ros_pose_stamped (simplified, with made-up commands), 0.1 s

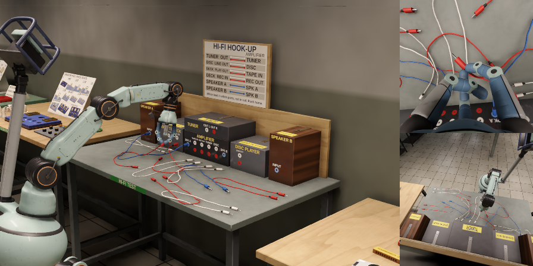R 542 -102 112, -26 -3 -97, 64 74 -19, 13, tips 0 29 102, 8 2 143, -7 -2 142. Base. Camera -935 -1950 745, 66 71 -24, 73 -68 0
pose: {position: {x: 0.5420, y: -0.1022, z: 0.1118}, orientation: {x: -0.355, y: -0.926, z: 0.059, w: 0.116}}
gripper: {position: 0.0133}
thumb: {thumb_x: 0.0000, thumb_y: 0.0286, thumb_z: 0.1024}
index: {index_x: 0.0082, index_y: 0.0015, index_z: 0.1431}
middle: {middle_x: -0.0066, middle_y: -0.0024, middle_z: 0.1415}
base: {forward: 0.0000, left: 0.0000, turn_left: 0.000}

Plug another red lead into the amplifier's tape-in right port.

pose: {position: {x: 0.5373, y: -0.1007, z: 0.1138}, orientation: {x: -0.500, y: -0.858, z: 0.035, w: 0.113}}
gripper: {position: 0.0117}
thumb: {thumb_x: 0.0000, thumb_y: 0.0284, thumb_z: 0.1018}
index: {index_x: -0.0034, index_y: -0.0001, index_z: 0.1370}
middle: {middle_x: 0.0083, middle_y: -0.0034, middle_z: 0.1327}
